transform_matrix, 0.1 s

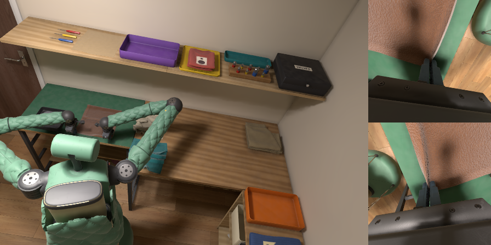R 538 -149 14, 15 -5 -99, 93 -34 15, 4. L 629 103 14, 15 -5 -99, -93 33 -15, 4. Base. Camera -694 -215 1547, 63 -27 -73, -24 -96 15
right matrix: 0.340 0.929 0.145 0.538 0.940 -0.337 -0.046 -0.149 0.006 0.152 -0.988 0.014; gripper: 0.004
left matrix: -0.337 -0.930 0.146 0.629 -0.942 0.333 -0.050 0.103 -0.002 -0.155 -0.988 0.014; gripper: 0.004
base: 0.000 0.000 0.000

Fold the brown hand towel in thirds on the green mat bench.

right matrix: 0.340 0.929 0.148 0.539 0.940 -0.337 -0.047 -0.149 0.006 0.155 -0.988 0.012; gripper: 0.003
left matrix: -0.338 -0.930 0.147 0.628 -0.941 0.334 -0.051 0.102 -0.002 -0.155 -0.988 0.010
